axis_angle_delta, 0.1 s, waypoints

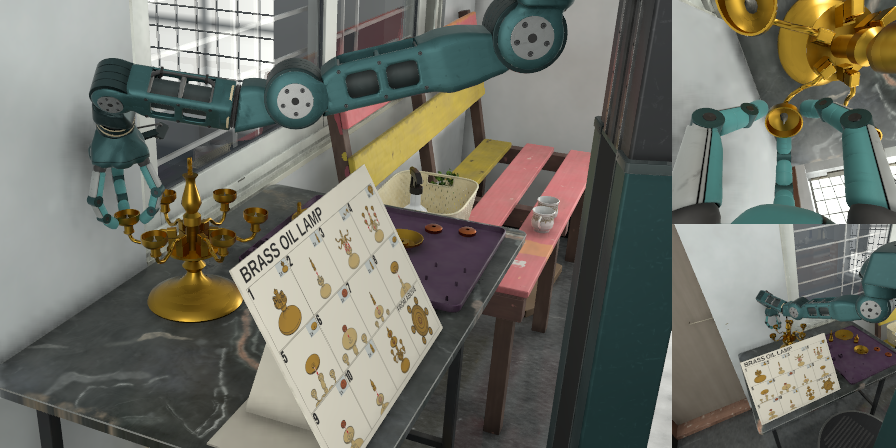R 688 3 163, -5 -1 -100, -45 89 2, 41, tips 0 -29 152, 25 14 152, -25 14 152. Base. Camera 248 1271 718, 7 -92 -40, -100 -9 3

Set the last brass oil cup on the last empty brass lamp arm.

position: 0.0 0.0 0.1; rotation: 0.00 -0.07 -1.00 0.4; gripper: 4.9; thumb: 0.0 -0.5 0.0; index: 0.4 0.2 0.0; middle: -0.4 0.2 0.0
base: 0.0 0.0 0.0
